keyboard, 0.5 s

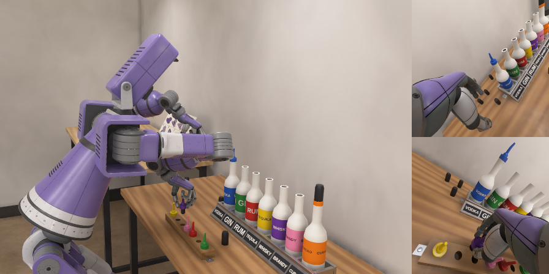R -81 601 1437, 0 100 0, 98 0 19, 21, tips 14 27 124, 25 62 126, 5 63 125, -10 42 56. L -53 398 1644, 0 100 0, -100 0 -6, 56, tips 15 -12 125, 24 -82 125, 6 -82 126, -10 -40 66. Base. Camera 703, 0 22 98, 100 -2 0

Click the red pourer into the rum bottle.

R> d77 r63 s44 e1 x15 ring 0 1 -1 L> d6 f58 s98 e9
